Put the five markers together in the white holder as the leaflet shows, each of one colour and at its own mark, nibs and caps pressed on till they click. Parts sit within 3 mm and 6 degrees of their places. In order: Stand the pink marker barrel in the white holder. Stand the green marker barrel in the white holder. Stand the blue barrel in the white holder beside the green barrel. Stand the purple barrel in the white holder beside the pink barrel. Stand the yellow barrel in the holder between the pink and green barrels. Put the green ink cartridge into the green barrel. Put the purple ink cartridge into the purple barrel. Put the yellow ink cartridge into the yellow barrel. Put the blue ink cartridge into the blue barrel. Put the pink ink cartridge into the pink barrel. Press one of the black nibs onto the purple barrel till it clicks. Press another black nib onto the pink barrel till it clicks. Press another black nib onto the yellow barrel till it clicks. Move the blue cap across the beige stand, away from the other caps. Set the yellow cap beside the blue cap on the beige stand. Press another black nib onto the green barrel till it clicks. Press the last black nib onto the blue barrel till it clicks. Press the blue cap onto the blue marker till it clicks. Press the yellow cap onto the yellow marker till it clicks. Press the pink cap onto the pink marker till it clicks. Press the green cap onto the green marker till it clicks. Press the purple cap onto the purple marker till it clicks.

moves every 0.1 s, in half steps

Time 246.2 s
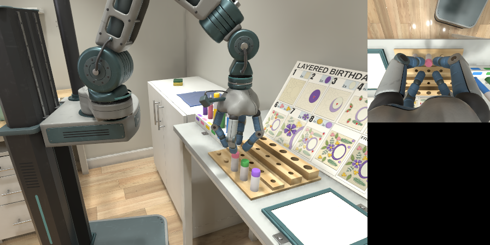C523 R535578401500600500541500591033t500474657i527500658m500526657r474500657e481467407

R499538498
R500540500t500504500i495500500r505500500
R501534502t500504500i495500500m500495500r505500500
R500522500t500504500i495500500m500495500r505500500
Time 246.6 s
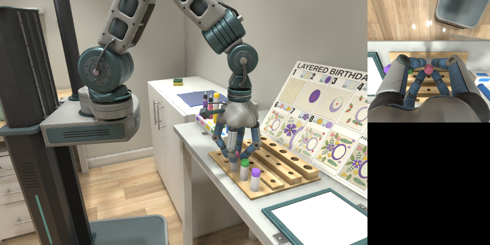C523 R535586401500600500541500591023t500479657i521500658m500521657r479500658e485469407

R498512501t500504500i495500500m500495500r505500500
R500506500t500504500i499500500m500499500r501500500
Rt500504498i492500496m500492496r508500496
Rt500513492i478500487m500478487r522500487
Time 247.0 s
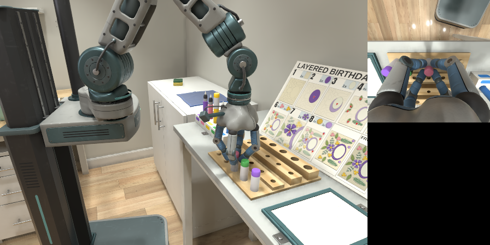C523 R535588400500600500541500591018t500482658i519500658m500519658r482500658e486470407

Rt500521487i466500477m500466477r534500477
Rt500522486i464500475m500465475r535500475
hold
R498494501
